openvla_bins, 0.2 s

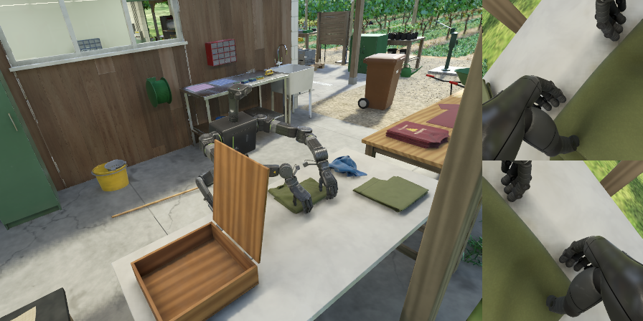R 321 244 1520, 0 85 53, 80 31 -51, 58, tips 15 11 124, 21 83 125, 4 84 126, -13 84 122, -28 86 109. L 467 186 1605, 5 83 56, -32 -51 79, 58, tips 15 -10 124, 21 -83 125, 4 -83 125, -13 -83 122, -28 -86 109. Base. Camera 982, -9 -88 -47

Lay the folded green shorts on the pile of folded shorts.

128 130 130 128 128 128 152 128 128 128 128 128 128 128 128 128 128 128 128 128 128 128 128 130 130 128 128 128 154 128 128 128 128 128 128 128 128 128 128 128 128 128 128 128 128 128 128
